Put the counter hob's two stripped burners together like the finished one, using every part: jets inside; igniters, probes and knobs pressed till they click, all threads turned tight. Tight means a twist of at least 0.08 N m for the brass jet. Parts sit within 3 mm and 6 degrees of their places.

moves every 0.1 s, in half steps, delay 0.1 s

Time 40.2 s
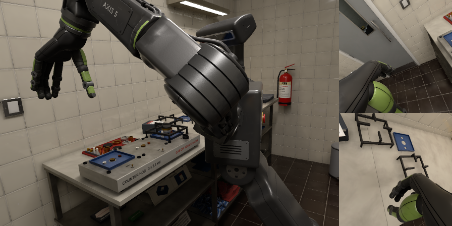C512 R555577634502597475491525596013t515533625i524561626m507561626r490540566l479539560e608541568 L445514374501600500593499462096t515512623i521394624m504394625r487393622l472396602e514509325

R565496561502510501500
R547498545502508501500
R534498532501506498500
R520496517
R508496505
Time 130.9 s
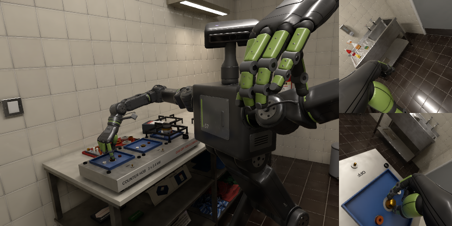C512 R427600492500600500462500408000t504538625i527554625m506545572r490541563l479540557e484542571 L539514327501600501588499548096t515512623i521394624m504394625r487393622l472396602e621509349

Rt507504500i496495499
Rt508504499i497496498
Rt508504499i496496498
Rt509504499
Rt509505498i495495497
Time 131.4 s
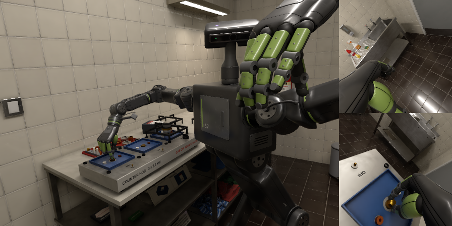C512 R427600492500600500462500408000t507536625i523556626m506545572r490541563l479540557e484542571 L539514327501600501588499548096t515512623i521394624m504394625r487393622l472396602e621509349

Rt510506498
Rt510507498i496494498
Ri497493498
Rt509508498
Rt506505498i499495498
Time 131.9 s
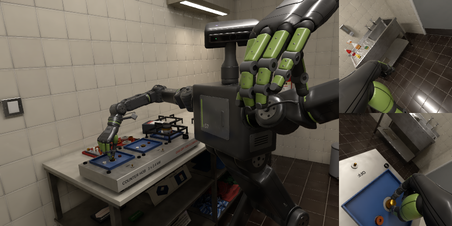C512 R428600492500600500462500408003t510534625i517559626m506545572r490541563l479540557e483542571 L539514327501600501588499548096t515512623i521394624m504394625r487393622l472396602e621509349

Rt506499499i499501499
Rt505495500i498505500
Ri499505500
Ri500503500
Rt500499500
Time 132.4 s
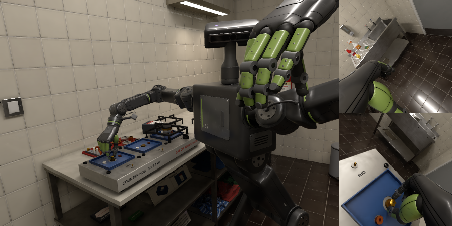C512 R427600492500600500462500408010t516529624i516564626m506545572r490541563l479540557e484542571 L539514327501600501588499547096t515512623i521394624m504394625r487393622l472396602e621509349

Rt499499500i501501500
Rt500500501i499500500
Rt499500500i499500500m500499501r500500501
Ri499501500r500499503l500500501
hold
R500498500500496500500m500499501r500499501l500500501
R500498500500490500500
R500498500500482500500m500500501l500499501
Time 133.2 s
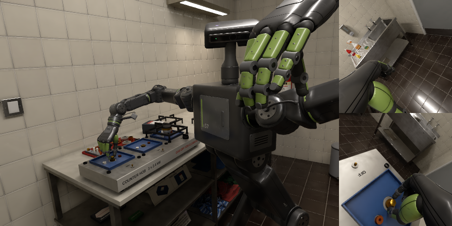C512 R427600492500600500465500406010t515529624i515565626m506543574r490540566l478540559e483542571 L539514327501600501588499548096t515512623i521394624m504394625r487393622l472396602e621509349

R500500500500476500500
R499500502500472500500
R499500502501472498500l501500500
R500498500501476498500r500500501
R500498500500484500500
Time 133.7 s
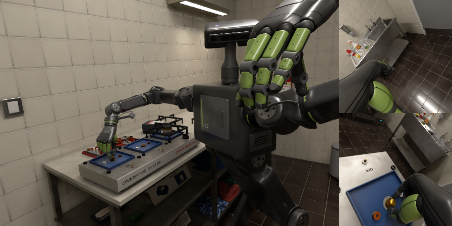C512 R427600492500600500488500401010t515529624i515565626m506544574r490540566l479539559e480544569 L539514327501600501588499548096t515512623i521394624m504394625r487393622l472396602e621509349

R500498500500490500500
hold
hold
Rt500505500i500494500
hold
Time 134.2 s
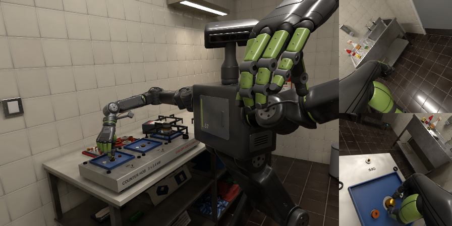C512 R427600492500600500492500400009t515530624i515564626m506544574r490540566l479539559e479545568 L539514327501600501588499547096t515512623i521394624m504394625r487393622l472396602e621509349

Rt501505500i501494500
Rt500505500i500498500
Rt501504499i501493498r500500499
Rt501512496i502485495m500500497r500500497l500500498
Rt502520492i504477491
Rt502522491i504476490m500500497r500500497l501500497
Rt502523491i504476489m500500497r500500497
Rm500500497r500500497l501501498
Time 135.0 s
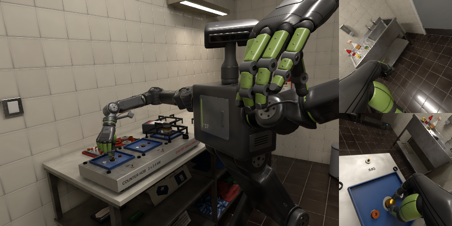C512 R427600492500600500492500400001t515535624i520559626m507544571r490540563l479539557e479545568 L539514327501600501588499548096t515512623i521394624m504394625r487393622l472396602e621509349

Rt505521492i499476489m500500497r500500497l500500498
Rt508522492m500500497r500500497l500500498
hold
R499498502500502500500t509523491i504477490m500500497r500501497l500501498
R499498502500518500500
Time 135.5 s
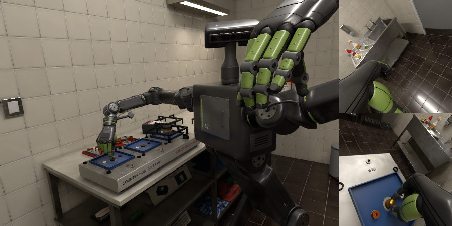C512 R427600492500600500492500400002t513534624i516559626m507544567r490540559l479540554e479545568 L539514327501600501588499548096t515512623i521394624m504394625r487393622l472396602e621509349

R501498503500536500500m500500497l500501498
R502498501500544500500
R502498501500544500500m500501498r500501499l500501499
R502498501500540500500
R502498501500538500500
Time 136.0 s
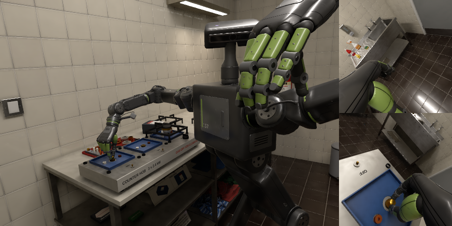C512 R427600492501600500460500408002t512535624i518559626m507545563r490541557l478541551e484542571 L539514327501600501588499547096t515512623i521394624m504394625r487393622l472396602e621509349

R502498501499536502500t510522491r499502499
R500498500499534502500
R500498500500532500500
R500498500500530500500t512523491
R500498500500522500500
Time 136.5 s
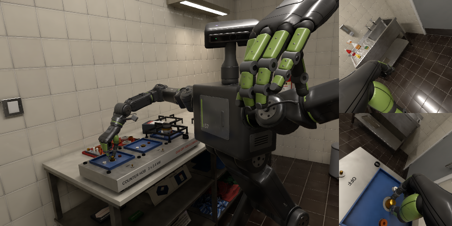C512 R427600492500600500434500425002t511535624i518558626m507545563r490543556l478542551e485541572 L539514327501600501588499548096t515512623i521394624m504394625r487393622l472396602e621509349

R500496500500516500500
R500498500500512500500t514523491
R500498500500498500500
hold
hold
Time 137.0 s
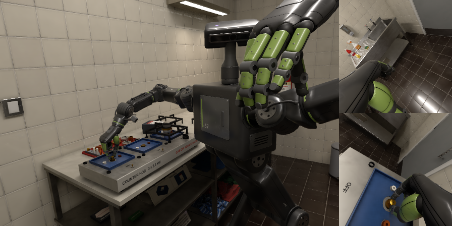C512 R427600492500600500429500430002t512535624i518558626m507545563r490543556l478542551e485541572 L539514327501600501588499547096t515512623i521394624m504394625r487393622l472396602e621509349

hold
Rt515524490i502477490
Rt513520493i501480492
Rt506509498i501492498
Rt501500500i501500500
Rt501498500i501503500
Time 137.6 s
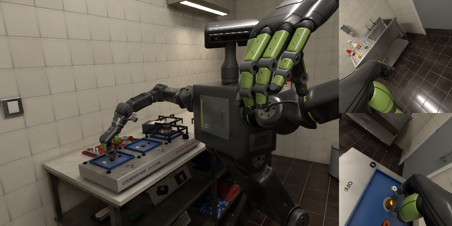C512 R427600492500600500429500430003t511533624i517559626m507545563r490543556l478542551e485541572 L539514327501600501588499548096t515512623i521394624m504394625r487393622l472396602e621509349

Rt501496500i501505500
Rt503491500i500509500m500499504r500499504l500499501
Rt503492500i499508500m500499506l501498505
Rt502496500i498504499m500500506r500498507l500499504
Ri498501499m500500506r500500504l500499503
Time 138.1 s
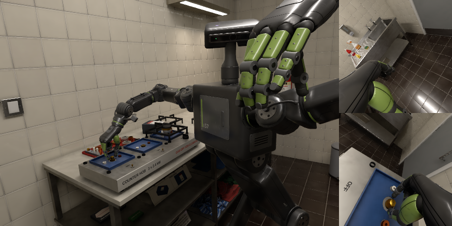C512 R427600492500600500429500430016t514525624i517569626m507544567r490542560l478540554e485541572 L539514327501600501588499548096t515512623i521394624m504394625r487393622l472396602e621509349

Rm500500505r500501503l500500502
Ri499500500m500499504r500500502
Rm500500502l501500502
hold
Rm500500501r500499501l500500502
R500498500l500500502
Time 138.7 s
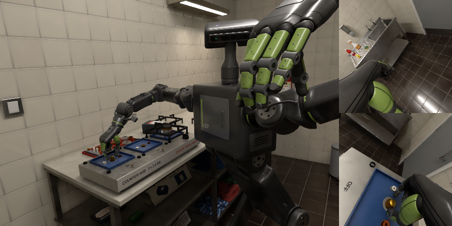C512 R427600492500600500429500430016t514525624i515569625m507544574r490541565l478540558e485541572 L539514327501600501588499548096t515512623i521394624m504394625r487393622l472396602e621509349

R499484502r500499501
R498464503500502500500r500500501
R490458512500510500500r500500501
R478464524500520500500
R462478537500530500500
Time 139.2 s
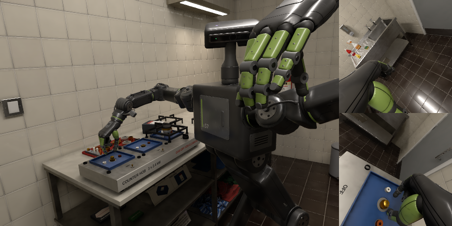C512 R426593494500600500425500434016t514525624i515569625m507543574r490540566l478539560e486540573 L539514327501600501588499548096t515512623i521394624m504394625r487393622l472396602e621509349

R450492551500534500500
R448502562500534500500
R451506569500536500500
R456508569500536500500
R459508568502534501500
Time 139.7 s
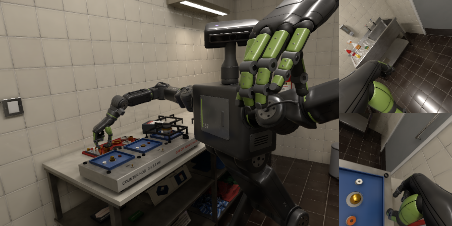C512 R412593511500600499407500463016t514525624i515569625m507543574r490540566l478539560e488539574 L539514327501600501588499548096t515512623i521394624m504394625r487393622l472396602e621509349

R456508569502534501500
R452508567500536500500
R449510565500536500500
R448508566502536501500
R448508566502536501500
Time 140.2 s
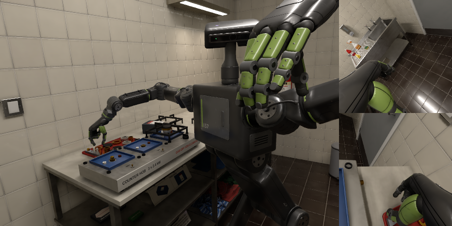C512 R399595529500600500400500495016t514525624i515569625m507543574r490540566l478539560e487540573 L539514327501600501588499548096t515512623i521394624m504394625r487393622l472396602e621509349

R451508566500536500500
R451508566500536500500
R451508566502534501500
R448508566502534501500
R448508566502536501500
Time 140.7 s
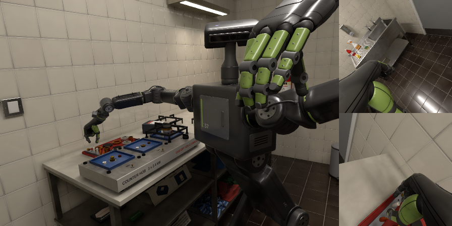C512 R385598547500600499404500528016t514525624i515569625m507543574r490540566l478539560e480545569 L539514327501600501588499548096t515512623i521394624m504394625r487393622l472396602e621509349

R448510566502536501500
R450512563502536501500
R457514556502532501500e459514464
R466518545502526501500
R474516533502520501500
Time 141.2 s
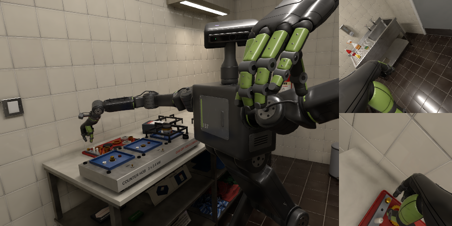C512 R373602563500600500417501555016t514525624i515569625m507543574r490540566l478539560e470550560 L539514327501600501588499547096t515512623i521394624m504394625r487393622l472396602e621509349

R484516521502514501500
R492506512
hold
hold
R503498499500502500500
hold
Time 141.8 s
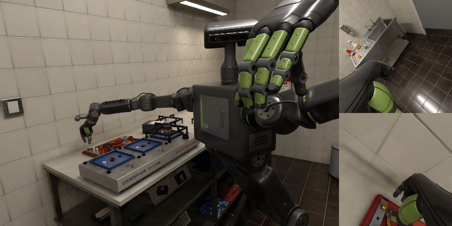C512 R371605566500600500420500560016t514525624i515569625m507543574r490540566l478539560e467551557 L539514327501600501588499548096t515512623i521394624m504394625r487393622l472396602e621509349

hold
R501496498
hold
hold
R502494497
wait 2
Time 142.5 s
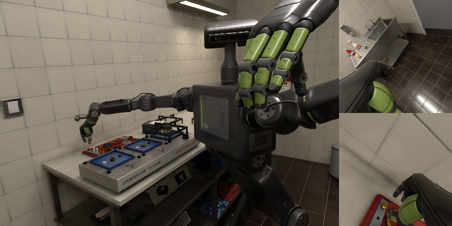C512 R371604565500600500421500561016t514525624i515569625m507543574r490540566l478539560e467551557 L539514327501600501588499548096t515512623i521394624m504394625r487393622l472396602e621509349

hold
R502506501
R503516502
R503526502
R502530501
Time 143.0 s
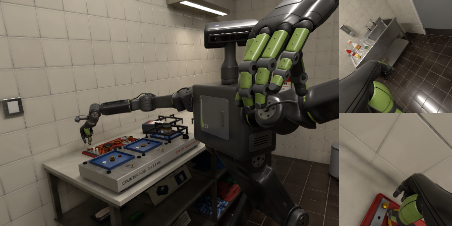C512 R371608566500600500421500561016t514525624i515569625m507543574r490540566l478539560e467552556 L539514327501600501588499548096t515512623i521394624m504394625r487393622l472396602e621509349

R501532498
R501528498
R503522499
R503514499
R503506499
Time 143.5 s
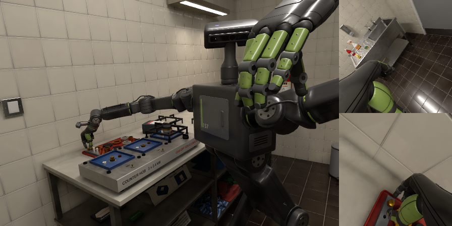C512 R371615566500600500421500561016t514525624i515569625m507543574r490540566l478539560e467555555 L539514327501600501588499548096t515512623i521394624m504394625r487393622l472396602e621509349

hold
hold
Rt501505500i500496500
hold
Ri500496500
Rt500504500i500496500
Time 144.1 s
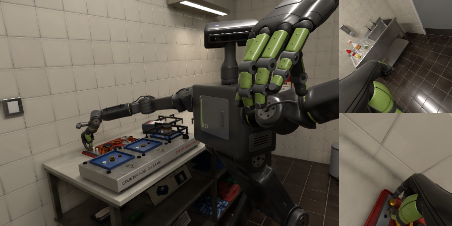C512 R371615566500600500421500561010t515529624i515565625m507543574r490540566l478539560e467555555 L539514327501600501588499548096t515512623i521394624m504394625r487393622l472396602e621509349

Ri500496500
Rt500504500i500495500
Rt500504500i501495500
Rt500504500i500497500
Rt500503499i500496499
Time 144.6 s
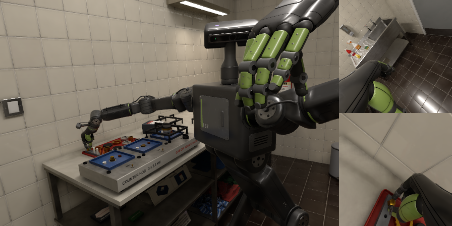C512 R371615566500600500421500561004t515533625i516561626m507543574r490540566l478539560e467555555 L539514327501600501588499548096t515512623i521394624m504394625r487393622l472396602e621509349

Rt501507497i501493497m500500497r500500497l501500498
hold
Rt500508498i501492498m500500497r500500497l501500497
Rm500500497r500500497
Rm500500497l501500498
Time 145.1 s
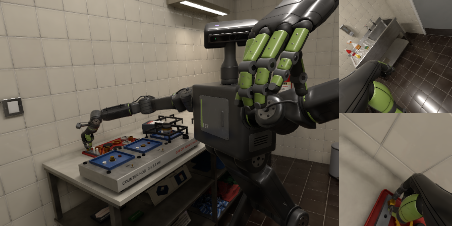C512 R371615566500600500421500561003t515533624i516560626m507544570r490540562l479540557e467555555 L539514327501600501588499548096t515512623i521394624m504394625r487393622l472396602e621509349

Rt501508498m500500497r500500497l500500498
hold
Rm500500497r500501497l500500498
R502498501
R502500501
Rm500501498r500501499l500501499
hold
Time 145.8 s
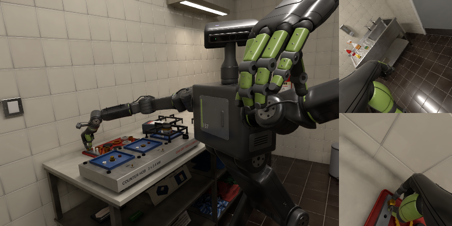C512 R371615566500600500421500561003t515533624i516560626m507544566r490541558l479540553e467555555 L539514327501600501588499548096t515512623i521394624m504394625r487393622l472396602e621509349

hold
R500478500
R503458499499498502500
R506444499499490502500
R511444498500482500500
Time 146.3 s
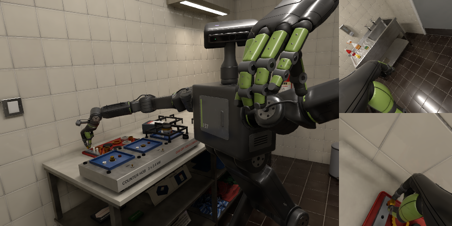C512 R371609566500600500419500559004t515533624i516560626m507545564r490542558l478541553e468552558 L539514327501600501588499547096t515512623i521394624m504394625r487393622l472396602e621509349

R516450494500474500500
R521460492500466500500
R528470490500462500500
R534476488500462500500
R539482487500462500500
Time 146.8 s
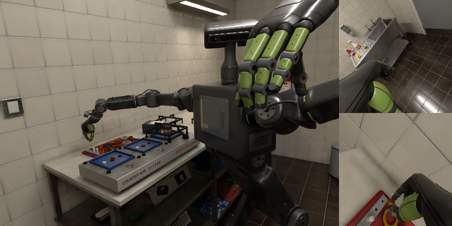C512 R377599564500600500405500532004t515533624i516560626m507545564r490542558l478541553e476547566 L539514327501600501588499547096t515512623i521394624m504394625r487393622l472396602e621509349

R541486484500462500500
R542490482498462499500
R544492483498462499500
R543494485500462500500
R543494485500464500500
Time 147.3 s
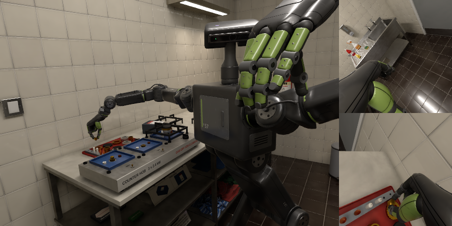C512 R388597560499600500400499497004t515533624i516560626m507545564r490542558l478541553e487540573 L539514327501600501588499548096t515512623i521394624m504394625r487393622l472396602e621509349

R544494483498464499500
R542492482498462499500
R541492484500462500500
R541492484500462500500
R542494482500462500500
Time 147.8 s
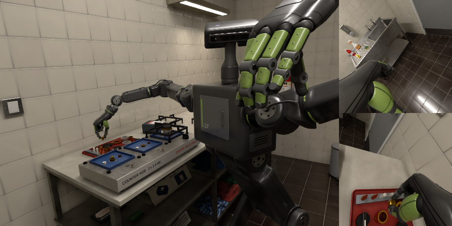C512 R400595555499600500407499463004t515533624i516560626m507545564r490542558l478541553e495535577 L539514327501600501588499548096t515512623i521394624m504394625r487393622l472396602e621509349

R541494484500462500500
R543492485499462497500e519502507
R544492483499462497500
R542494482500462500500
R541494484500462500500
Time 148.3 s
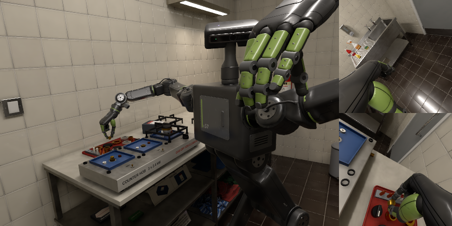C512 R411594551500600500425499433004t515533624i516560626m507545564r490542558l478541553e500534579 L539514327501600501588499547096t515512623i521394624m504394625r487393622l472396602e621509349

R541494484500462500500
R541492484500462500500
R541492484501462498500
R541494484499462497500
R542494482498462499500t502508498r500501499l500501499
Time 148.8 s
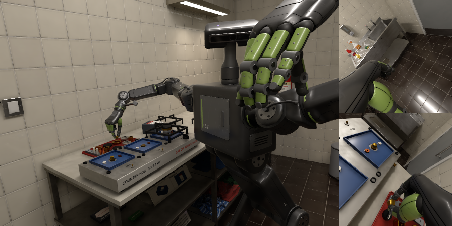C512 R422593547500600500453500412004t515533624i516560626m507545564r490542558l478541553e503533579 L539514327501600501588499548096t515512623i521394624m504394625r487393622l472396602e621509349

R542494482500462500500
R541494484501464498500
R541496484501464498500
R541496484500462500500
R542498482500462500500
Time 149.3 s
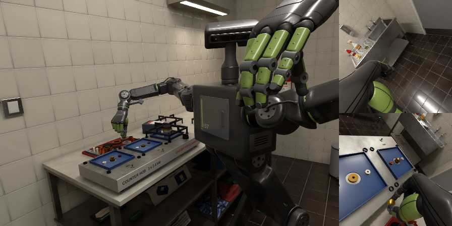C512 R434592543500600500486500401004t516533624i516560626m507545564r490542557l478542552e505533580 L539514327501600501588499548096t515512623i521394624m504394625r487393622l472396602e621509349

R540498483498462499500
R542498482499462497500
R541500484501464498500
R541500484500462500500
R541500484500462500500
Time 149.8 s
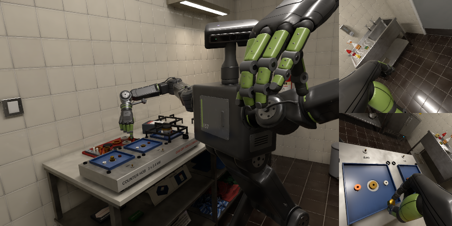C512 R445592538500600500522500402004t516534624i516560626m507545564r490542557l478542552e506533580 L539514327501600501588499548096t515512623i521394624m504394625r487393622l472396602e621509349

R540502483501464498500
R540506483501462498500
R539508484498462499500
R535510487498468499500
R526510488500474500500
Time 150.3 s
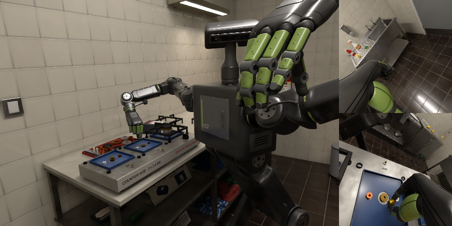C512 R455594534500600499552499415004t516534624i516560626m507545564r490542557l478542552e506533580 L539514327501600501588499548096t515512623i521394624m504394625r487393622l472396602e621509349

R520510491501480498500
R513506494501486498500
R507502497
R501500498
hold
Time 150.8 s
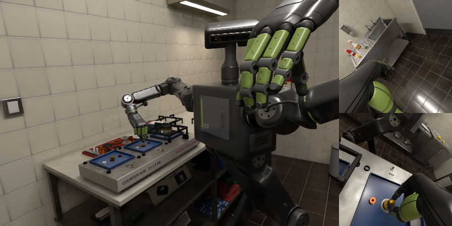C512 R459595533501600500561500421004t516534624i516560626m507545564r490542557l478542552e505533580 L539514327501600501588499548096t515512623i521394624m504394625r487393622l472396602e621509349

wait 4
R497500498
Rt500507498i501492497
hold
hold
R500500500
R501502498497500501500
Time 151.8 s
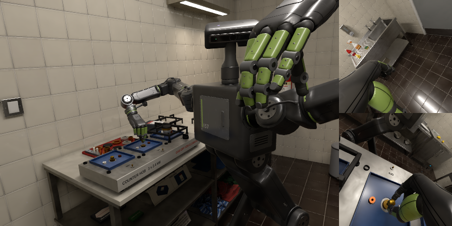C512 R458595533501600500561500421004t516533624i516559625m507545564r490542557l478542552e505533580 L539514327501600501588499548096t515512623i521394624m504394625r487393622l472396602e621509349

R499506497
R498506496497500501500
R498506499498500499500
R498506499
hold
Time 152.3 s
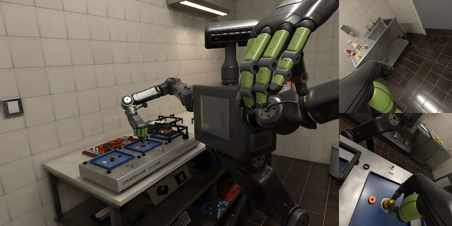C512 R458597533501600498561498421004t516533624i516559625m507545564r490542557l478542552e504534580 L539514327501600501588499548096t515512623i521394624m504394625r487393622l472396602e621509349

R500504500
R500504500
R500506500
R500506500
R500508500
